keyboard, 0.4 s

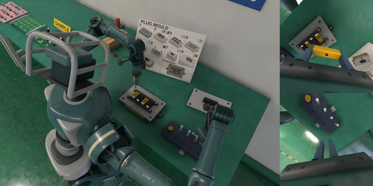R 285 763 341, 0 100 -1, 93 1 36, 16. L -1 788 720, 0 100 1, -3 -1 100, 76. Base. Camera 944, 2 79 61, 100 -2 0

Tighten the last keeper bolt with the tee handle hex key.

L> r9 e22 x10
